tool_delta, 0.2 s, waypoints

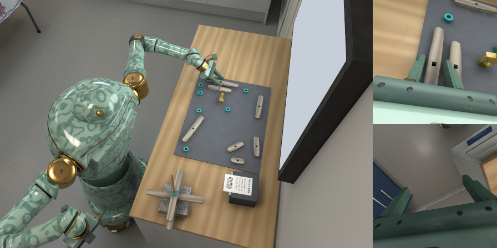R -360 1118 242, 0 100 0, 57 0 82, 110. L 170 1214 1070, 73 65 -22, -29 1 -96, 40. Base. Camera 1239, -1 84 55, 100 1 0

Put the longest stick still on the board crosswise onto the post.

R500500500 L500500501500500500460 B500500500
